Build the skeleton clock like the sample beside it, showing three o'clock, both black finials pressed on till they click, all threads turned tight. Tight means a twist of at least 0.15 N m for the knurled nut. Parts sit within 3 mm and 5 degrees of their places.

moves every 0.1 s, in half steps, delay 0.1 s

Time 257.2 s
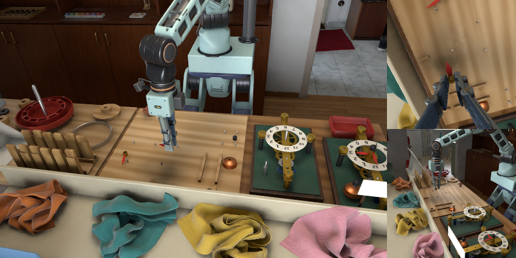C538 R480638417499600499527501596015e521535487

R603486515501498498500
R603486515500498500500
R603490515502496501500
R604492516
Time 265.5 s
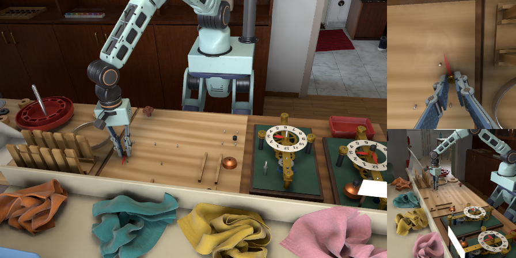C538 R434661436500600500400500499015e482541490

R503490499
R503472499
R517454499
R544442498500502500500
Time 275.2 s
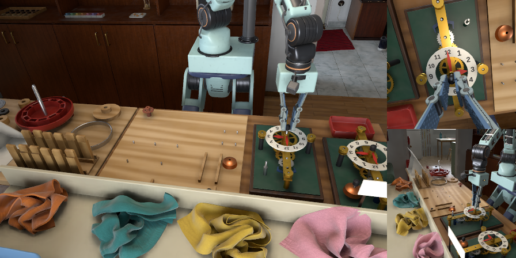C538 R565637430500600500401500511014e543524504

R501510498
R500510500
R499510502
R500512500
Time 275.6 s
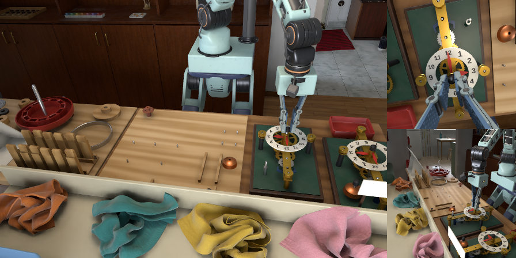C538 R565638430501600500400501510014e543525503

hold
R500504500
hold
hold
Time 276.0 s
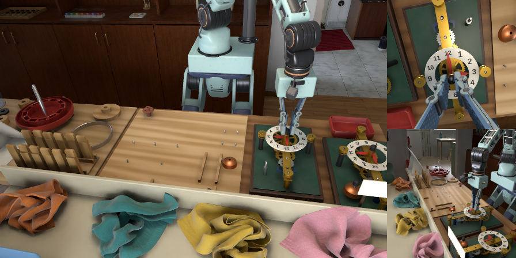C538 R565640430501600500400501510014e543526502

R500508500
R500514500
R500518500
R500522500502500501500
R500524500
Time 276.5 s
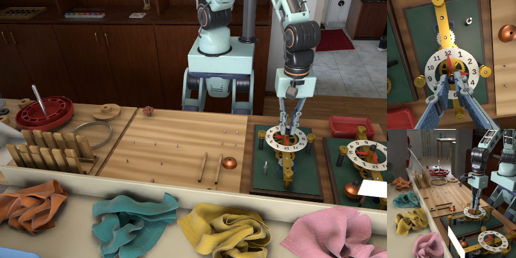C538 R564640430501600500400501510014e543526502

R500526500
R500528500
hold
hold
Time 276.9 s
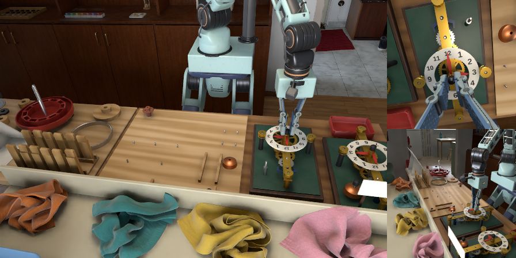C538 R564641430501600500400501510014e543526502

hold
R500516500
R500508500
R500502500
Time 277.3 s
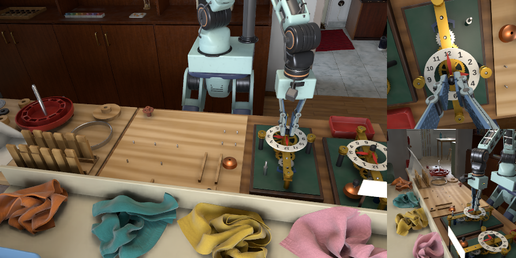C538 R564641430501600500400501510014e543526502

R500496500
hold
hold
R500496500500500500511
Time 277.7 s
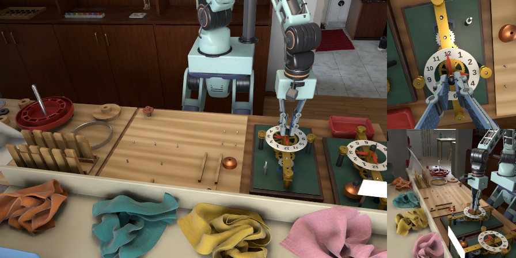C538 R564641430500600500400500510014e543526502

hold
hold
R500500500
R497488501
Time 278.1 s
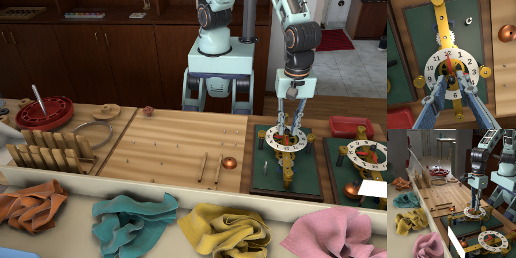C538 R564640430501600500400500510025e543526502

R496464499500496500500e498488513
R473456494500476500536
R434472488500444500500
R405496481500424500500
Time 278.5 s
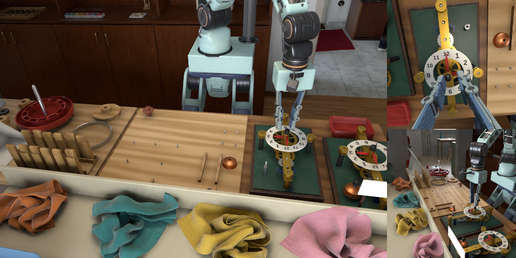C538 R560633429500600500400500496030e542524504

R399514479500416500500
R402530478500414500500
R404542478500418500500
R408552480500422500500
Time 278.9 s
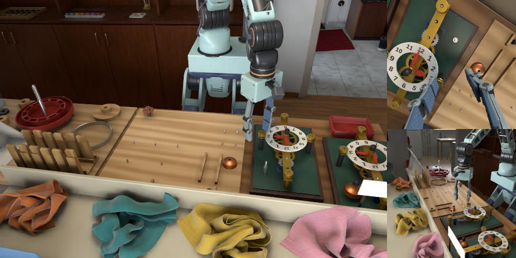C538 R541636425501600500417501444061e529523500

R416560483499428502500
R435562486499442502500
R461556491500464500500
R482540495500484500500
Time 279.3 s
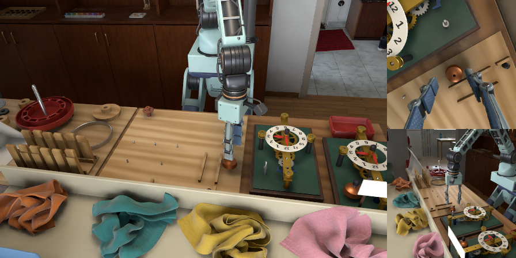C538 R522650420500600501459501409061e517529492

R494518498
hold
R499500502499500502500
hold
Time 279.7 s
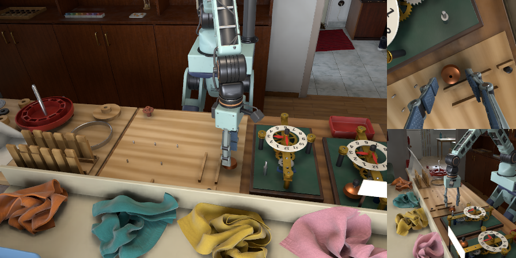C538 R521654420500600501463501407061e515532490

hold
R501510503
R501522503
R501532503
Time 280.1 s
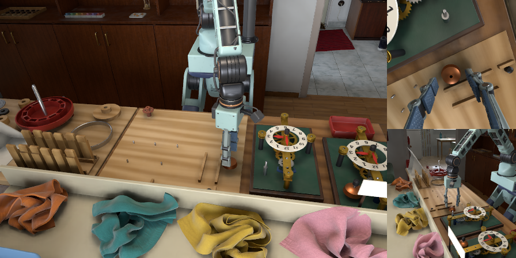C538 R521655420500600500463500407061e516532490

R499532502
R500524500498500499500
R500516500
R500508500
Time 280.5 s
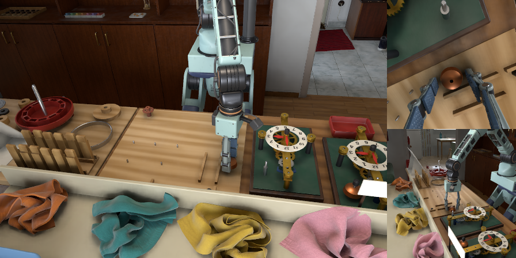C538 R521662421500600500463500407061e516534488

hold
R500500500500500500475
hold
hold
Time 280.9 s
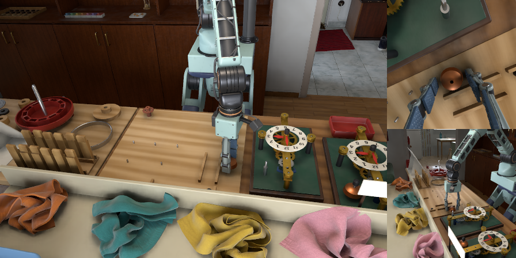C538 R521662421500600500463500407059e515535487

hold
hold
hold
R500500500
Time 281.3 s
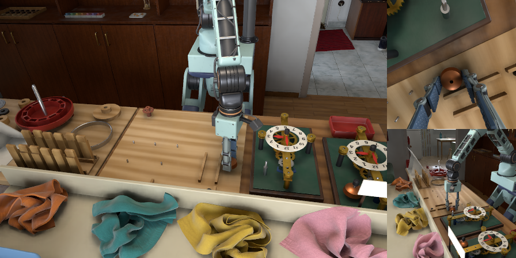C538 R521662421500600500463500407046e515535487

R501484498
R504462498
R519438489500506500500
R537426477501514498500
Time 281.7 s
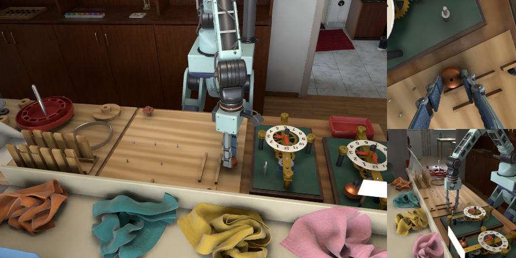C538 R521656421500600500463500407041e516533489

R558428464500522500500
R571442454502528501500e549514491
R583464447502532501500
R579484449500530500500
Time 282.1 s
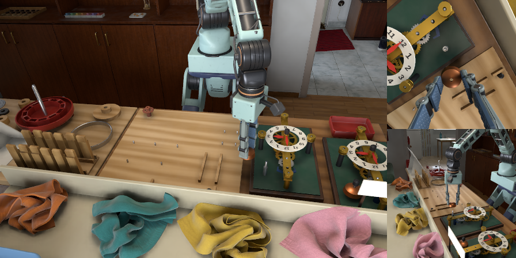C538 R535642412500600501446501416041e523532490

R555506464498520499500
R528520483498510499500
R509518494
R501506498498502499500
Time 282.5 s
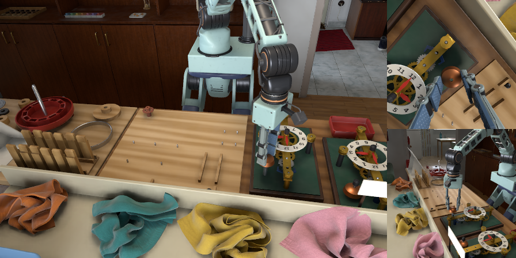C538 R545644405500600501436500424040e530540485

R500500500
hold
R500502500
R500510500
R500518500
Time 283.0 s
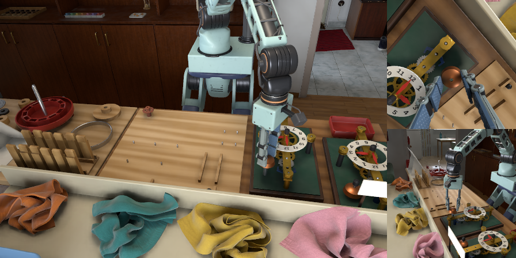C538 R545644405500600500435500424040e530540485

R500518500
R500516500
R500518500
R500522500
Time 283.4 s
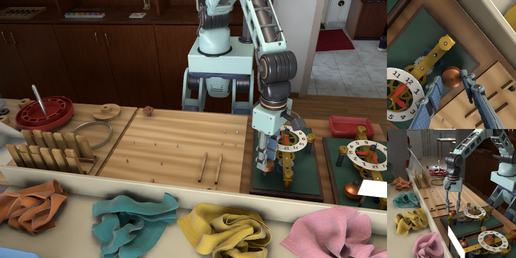C538 R545648405500600500435500424040e530541484

R500524500
R500524500
R500516500
hold
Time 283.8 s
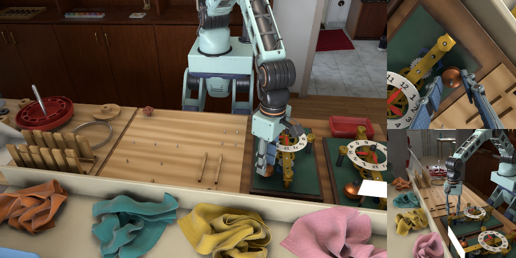C538 R545653405500600500435500424041e530543482

hold
R500506500502500501516
hold
hold
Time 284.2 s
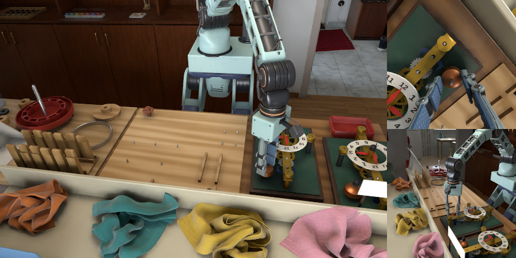C538 R545653405500600500435501424043e530544482

hold
R500486500
R500464500
R484448495500494500472
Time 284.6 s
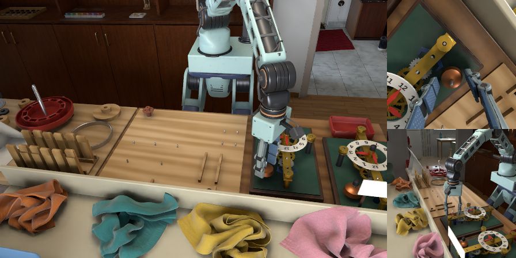C538 R545653405500600501435501424057e530544482

R454444486500484500500
R423454478500476500500
R408474473501470498500
R403496472501468498500
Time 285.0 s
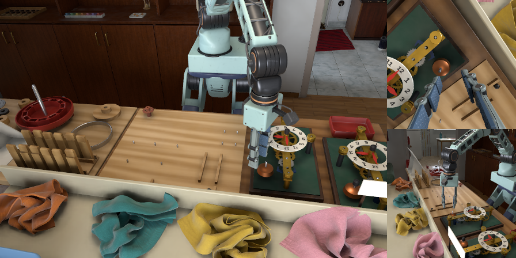C538 R536641402500600500444500417038e525540484

R400508470500468500500
R402516471499468502500
R406526472500468500500
R422534477500474500500
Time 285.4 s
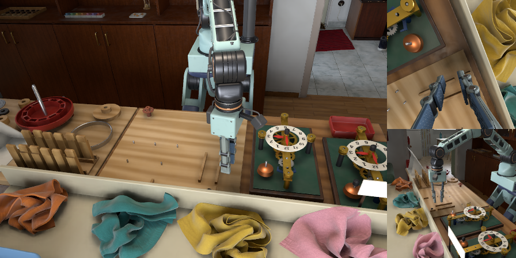C538 R517641397501600501463501407029e513546479

R448536485500482500500
R474528492497490501500
R491514496
hold
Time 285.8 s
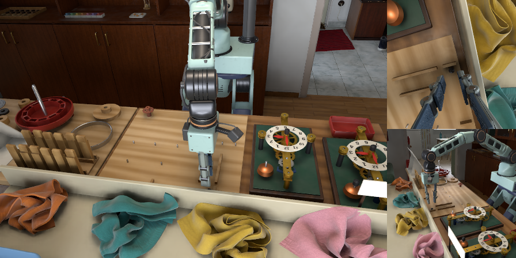C538 R502649392501600501480501402029e506554476

hold
R502510501
R502522501
R502532501502502501500
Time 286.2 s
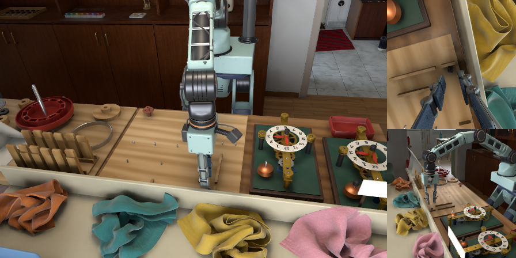C538 R502650392501600500480500402029e506554476

R502538501
R501538498
R500532500
R500522500
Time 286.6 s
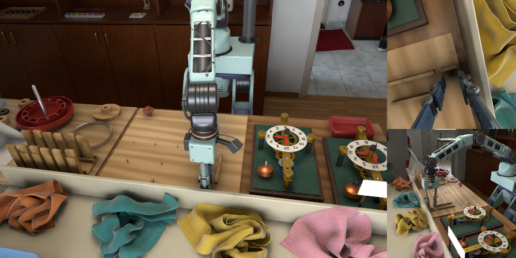C538 R502658392500600501479501402029e506558474

R500516500
hold
hold
R500500500500500500471
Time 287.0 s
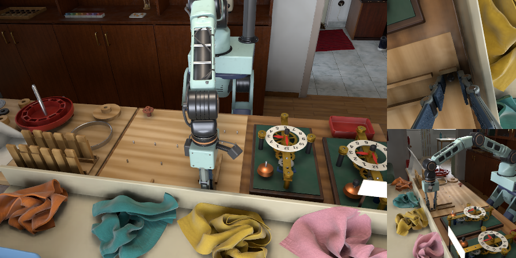C538 R502662392500600501479501402029e506559473

R500500500
hold
hold
hold
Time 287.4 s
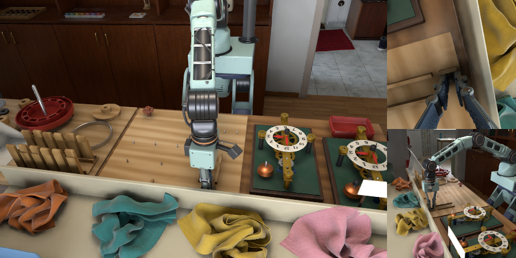C538 R502662392500600501479501402014e506559473

hold
R500498500
R500486500
R502468501
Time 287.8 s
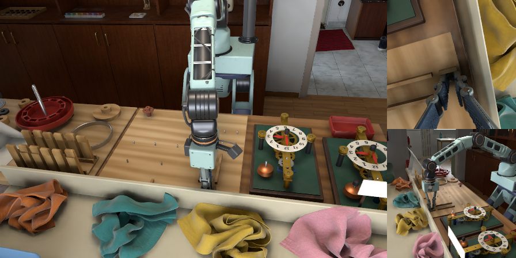C538 R502661392500600501479501402014e506559473

R514448504500506500500
R531436511500512500500
R551436517500520500500
R569446522500526500500
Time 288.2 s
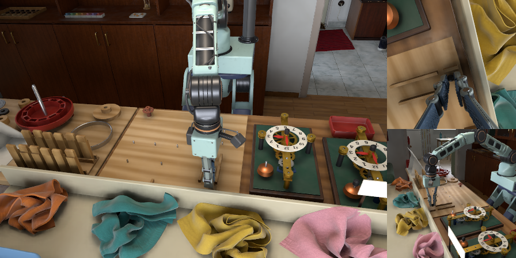C538 R505651393500600500475500403014e508552476

R581458527500532500500e551456521
R587468528503534499500e555466522
R588480529503536499500
R588490529500536500500
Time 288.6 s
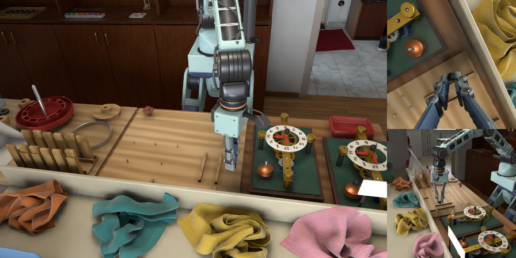C538 R522641399500600500454500411014e518542482

R583498526500532500500
R574508525501528498500
R552518515501522498500
R528522509500512500500
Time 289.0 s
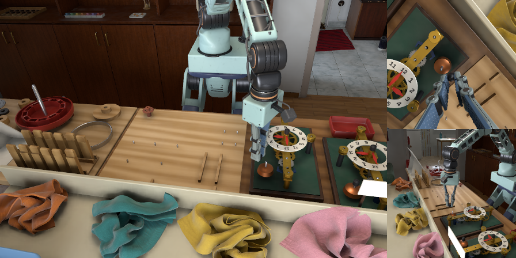C538 R540641405500600500433500426014e528538485

R512516503
hold
R500500500500500500500
hold
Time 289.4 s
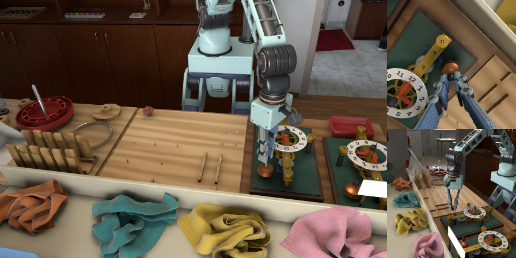C538 R544644406500600500429500430014e530539485

hold
R499504502
R499508502
R500510500
R500510500
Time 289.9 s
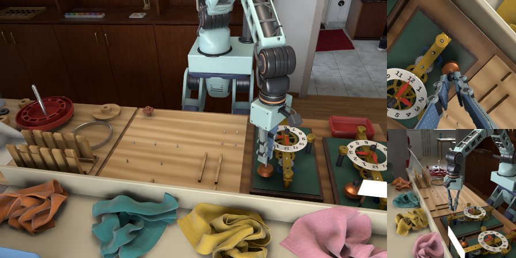C538 R544645406500600500429500430014e530539485

R500512500
R500512500
R500508500
hold
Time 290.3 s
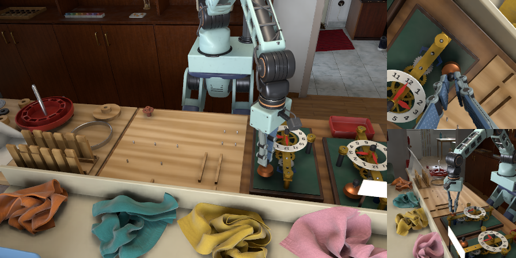C538 R544647406500600500429500430014e530540484

hold
R500508500
R500514500
R500520500
R500524500
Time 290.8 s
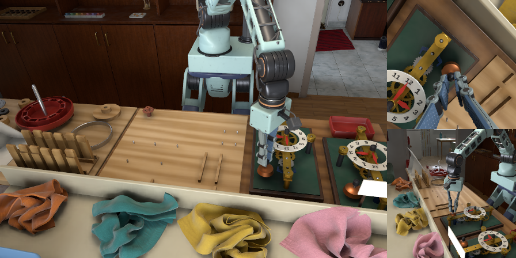C538 R544647406500600500429500430014e530540484

R500526500
R500528500
hold
hold
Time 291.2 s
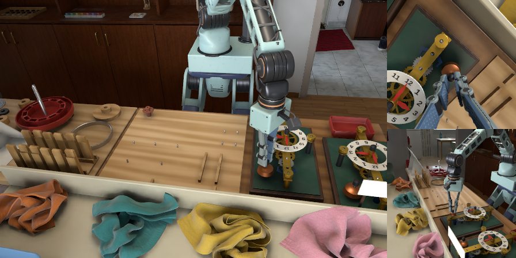C538 R544648406501600499429500430014e530541484

hold
hold
R499516502
R499508502
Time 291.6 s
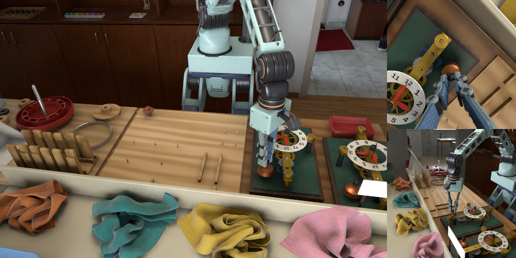C538 R544648406501600499429500430013e530541484

R499502502
R499498502
R499496502
hold
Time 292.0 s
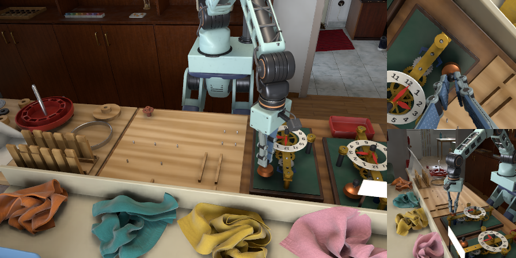C538 R544648406500600500429500430013e530540484

hold
R499496502501502498512
hold
R500498500500500500500
R501500498
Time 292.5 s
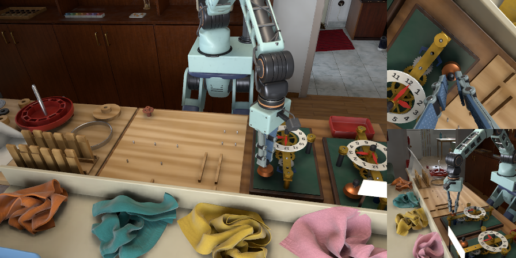C538 R544647406501600500428501430025e530540484

R500488500
R500464500
R502436504500502500500
R508414510500504500500
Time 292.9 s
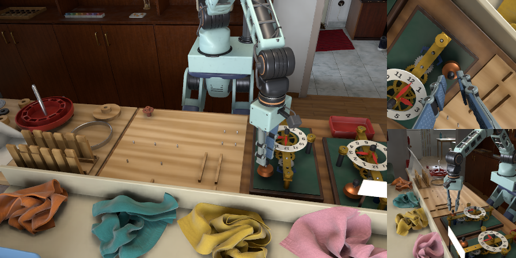C538 R544644406501600500429501430026e530539485

R518408524500510500540
R531412537502518501540
R541422551502524501540
R548434558500528500540
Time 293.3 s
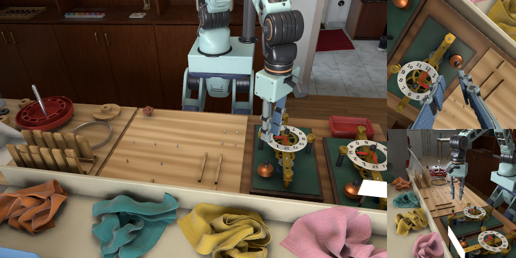C538 R548625411500600500423500436035e531530494

R552444566500532500540
R556456571502534501540
R551476565503530499540
R537498549503522499540
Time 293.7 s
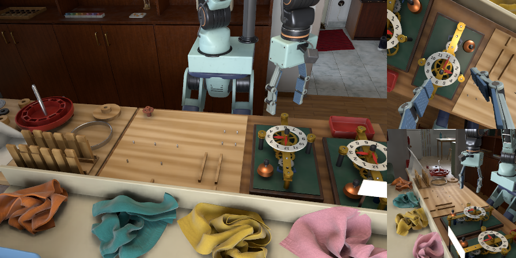C538 R559612425500600499410500456089e535519507

R521510526503514499535
R511508509
R501502503500500500500
R500500500
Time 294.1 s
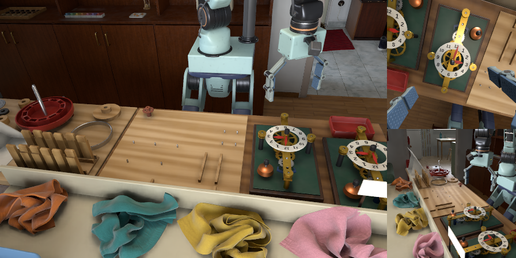C538 R565612432500600500406500467138e536517511

hold
hold
R498494499500488500500
R494492498500474500460
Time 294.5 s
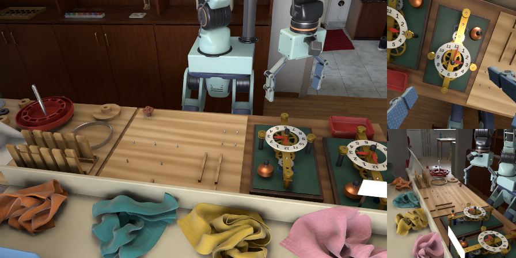C538 R565612432500600500406500466138e536517511

R492510497500456500460
R491532496500442500460
R491546496500438500460
R489550498500436500460
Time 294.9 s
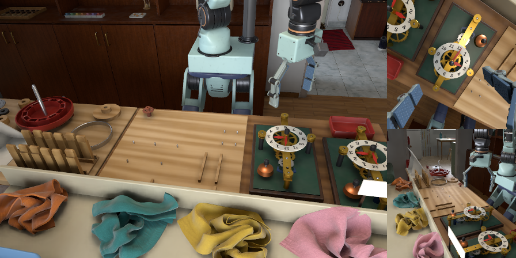C538 R564615432500600500421500439117e534517510

R489552495500436500460
R489560495500438500460e495514478
R491568496500440500460e498518474
R491574499500444500460e495520471
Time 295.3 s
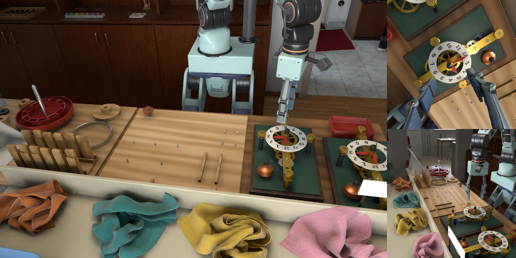C538 R561627431500600500459500409059e533520505

R494566498500462500500
R496550499498482499500
R500524500498494499500
R500506500
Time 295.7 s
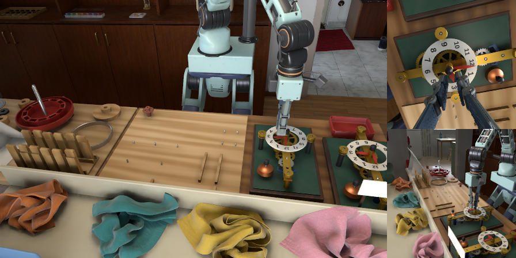C538 R560641431500600501487501401019e532524499

hold
hold
R500510500
R500520500
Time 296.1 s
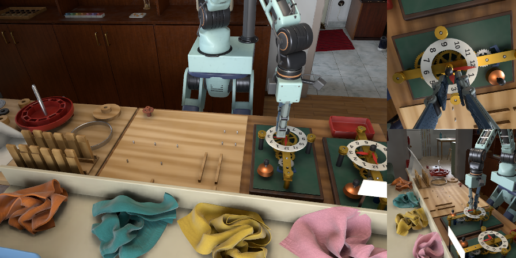C538 R560642431500600500488500401019e532524499

R500522500
R500516500
R500508500
hold
